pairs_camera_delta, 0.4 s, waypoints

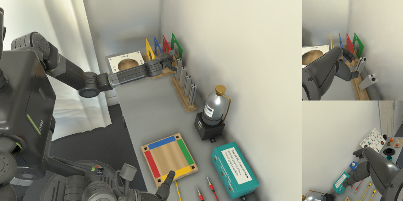R 93 224 654, 64 -20 74, 69 58 -44, 96, tips 15 -12 123, 21 106 124, 4 106 125, -13 107 122, -28 104 102. L 113 -181 1364, 64 27 72, 31 77 -56, 39, tips 15 -20 124, 24 -74 125, 6 -74 126, -10 -40 66, -21 -39 59. Base. Camera 1130, 0 -59 -80

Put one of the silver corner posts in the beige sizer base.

R: position x=+0 y=+1 z=+0 | L: position x=+20 y=+9 z=+22 grip=-12 thumb thumb_x=+0 thumb_y=-6 thumb_z=+0 index index_x=+0 index_y=+7 index_z=+0 middle middle_x=+0 middle_y=+8 middle_z=+0 ring ring_x=+0 ring_y=+0 ring_z=+0 little little_x=-1 little_y=+0 little_z=+0 | base forward=+0 left=+0 turn_left=+0.0
